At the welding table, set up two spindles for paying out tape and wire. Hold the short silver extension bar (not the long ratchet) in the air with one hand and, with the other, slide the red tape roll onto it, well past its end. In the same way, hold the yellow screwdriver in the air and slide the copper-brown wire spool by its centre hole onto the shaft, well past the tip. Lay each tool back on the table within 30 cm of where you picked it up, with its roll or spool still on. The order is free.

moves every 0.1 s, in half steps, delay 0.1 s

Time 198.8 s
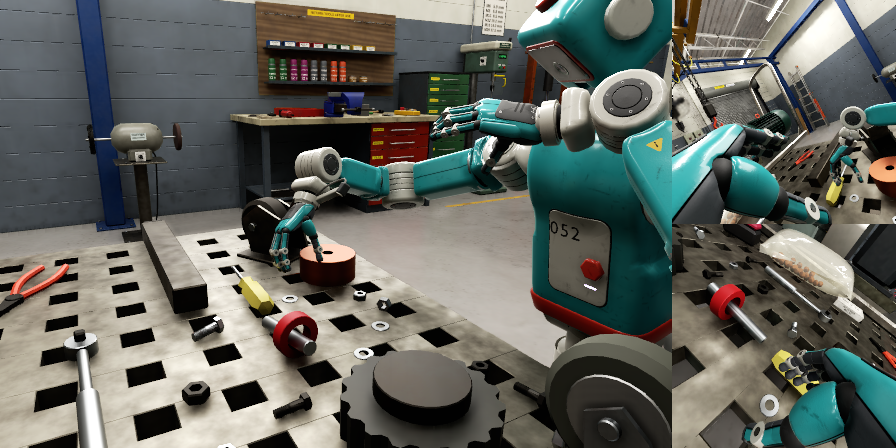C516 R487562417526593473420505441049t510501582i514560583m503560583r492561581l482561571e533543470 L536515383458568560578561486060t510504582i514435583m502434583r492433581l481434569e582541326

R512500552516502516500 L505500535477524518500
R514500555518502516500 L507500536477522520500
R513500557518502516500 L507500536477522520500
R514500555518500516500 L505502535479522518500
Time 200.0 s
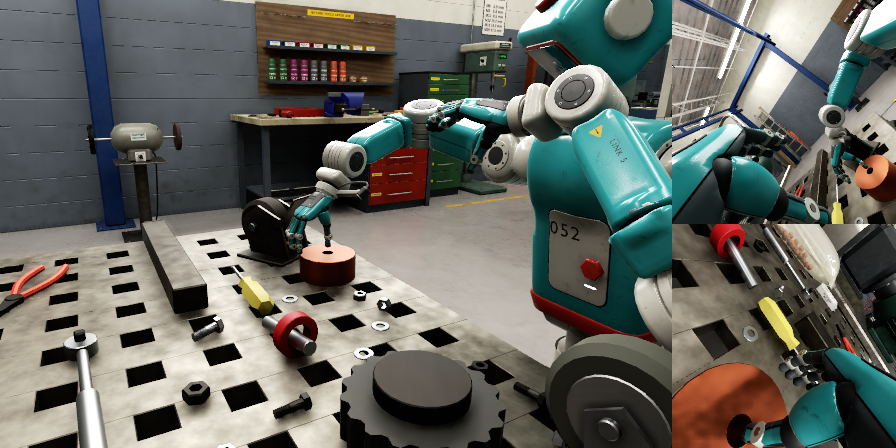C516 R490563439504600495418500442049t510501582i514560583m503560583r492561581l482561571e544514483 L537516397458574552550567445060t510504582i514435583m502434583r492433581l481434569e573537331

R504528499
R504530499502500501500
R504528499
R504526499
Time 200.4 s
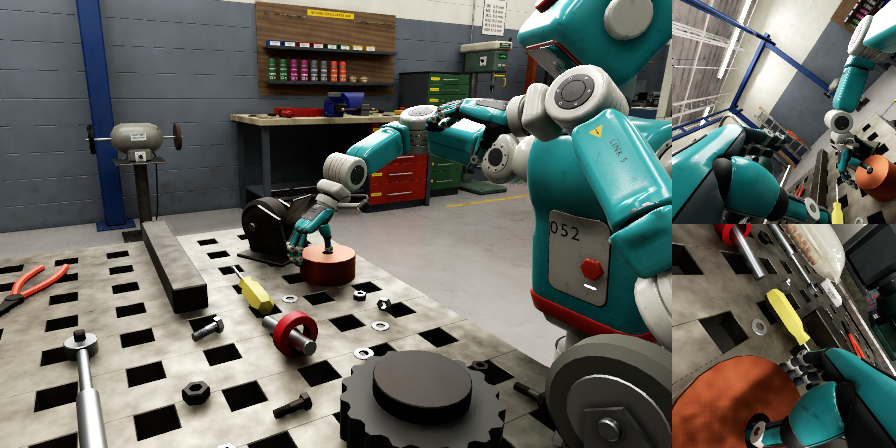C516 R490570439504600495418501443049t510501582i514560583m503560583r492561581l482561571e543517483 L537516397458574552551567445060t510504582i514435583m502434583r492433581l481434569e573537331

R504520501
R504512501
R506506502
hold
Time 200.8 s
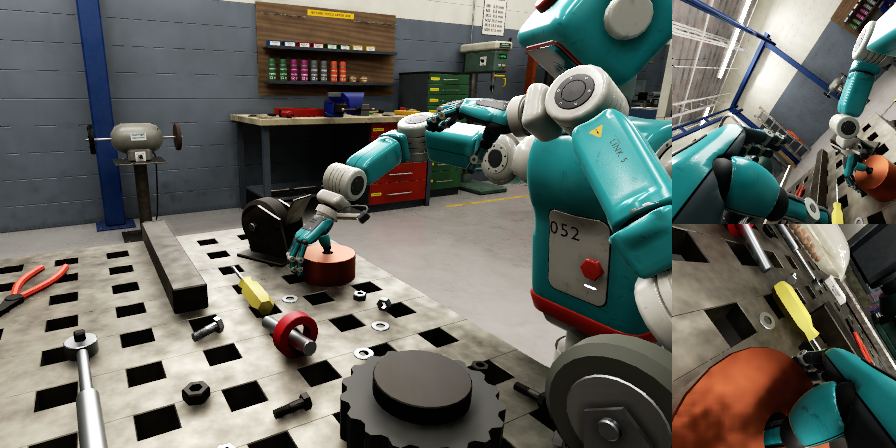C516 R490574438504600495418501443049t510501582i514560583m503560583r492561581l482561571e542521483 L537516397458574552551567445060t510504582i514435583m502434583r492433581l481434569e573537331

hold
Rt500504500i500496500m500495500r500496500l500496501
Rl500495501
Rt500504500i500496500m500495500r500496500l500494500
Rt500504500i500496500m500495500r500496500l500495500
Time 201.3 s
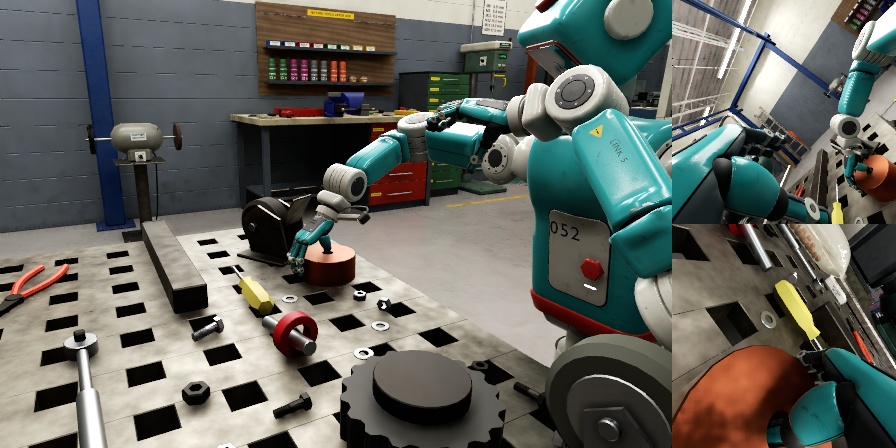C516 R490574439504600496418501443043t510504582i514557583m503557583r492558581l482558572e542520483 L537516397458574552551567445060t510504582i514435583m502434583r492433581l481434569e573537331

Rt500504500i500496500m500495500r500495500l500495500
Rt500504500i500495500m500500499r500495500l500494500
Rt500501500i501500500m500499500r500494500l500497500
R504498499t501517497i500492499m500495499
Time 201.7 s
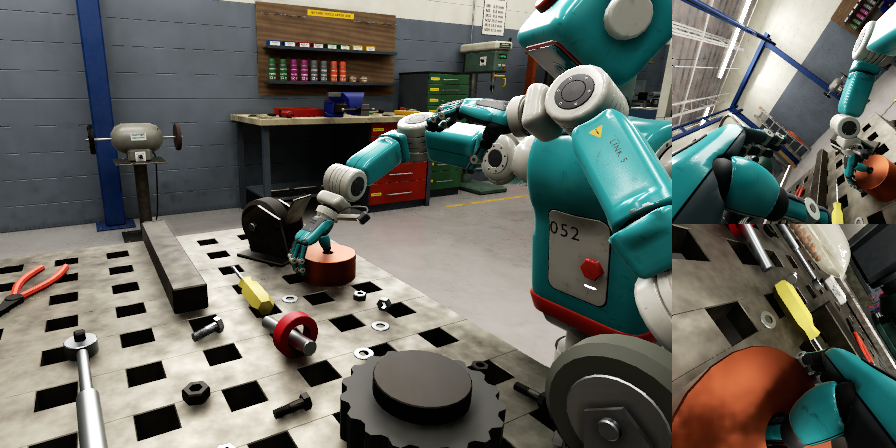C516 R490574439504600495418501443037t510507582i514554583m503554583r492553581l482551572e542520483 L537516397458574552551567445060t510504582i514435583m502434583r492433581l481434569e573537331

Rt503532490i500484497m500490498
Rt505540482i499478494m500487497r500493498
R504498501m500487496
Rt505540480i499475492m501484495l500497500
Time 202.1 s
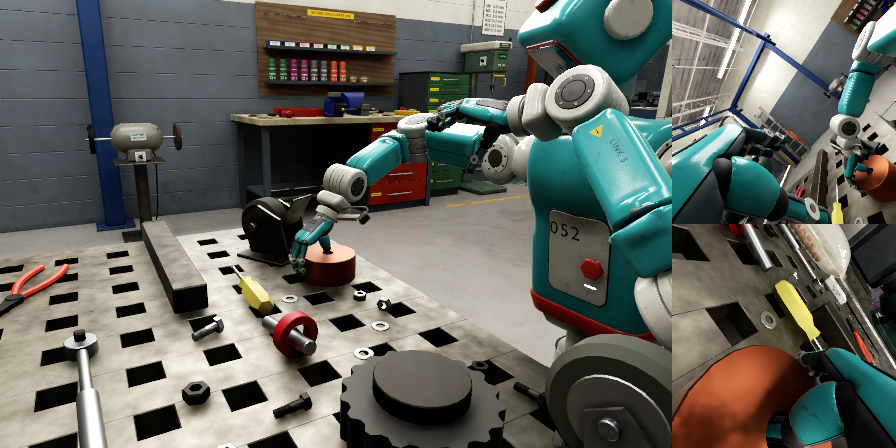C516 R490574439504600496418501443034t510509582i514553583m502553583r492550581l482550572e542521483 L537516397458574552551567445060t510504582i514435583m502434583r492433581l481434569e573537331

Ri500475492
hold
hold
hold
hold
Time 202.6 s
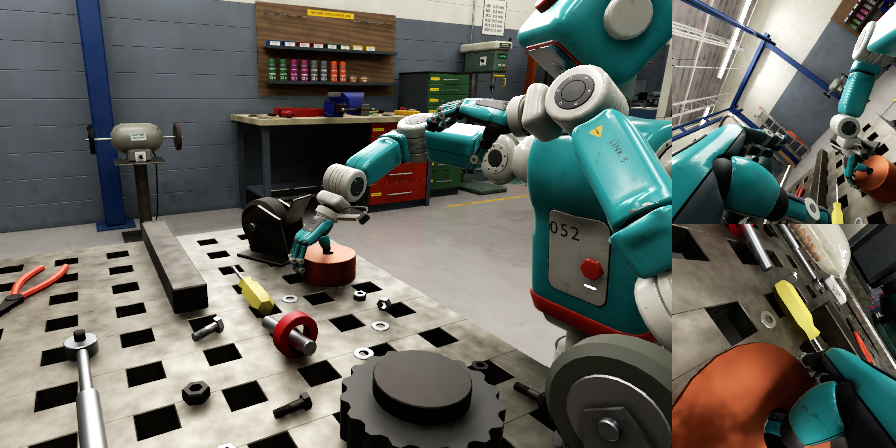C516 R490574439504600495418501443033t511510582i512553583m503553583r491550580l481547572e542521483 L537516397458574552551567445060t510504582i514435583m502434583r492433581l481434569e573537331

hold
hold
Rt502539480
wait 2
R504484499
R507468498498500499500
R509450492497500497500
R511436485494502492500
